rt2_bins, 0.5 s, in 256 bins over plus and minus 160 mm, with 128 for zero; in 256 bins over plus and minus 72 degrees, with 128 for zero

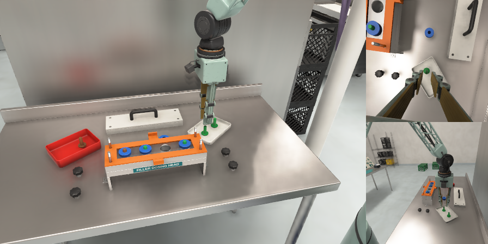R 389 -577 940, 0 0 -100, -1 -100 0, 30. Base. Camera 674 233 1505, -19 -80 -57, -97 23 1

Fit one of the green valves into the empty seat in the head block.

0 127 129 112 128 128 128 212 128 128 128
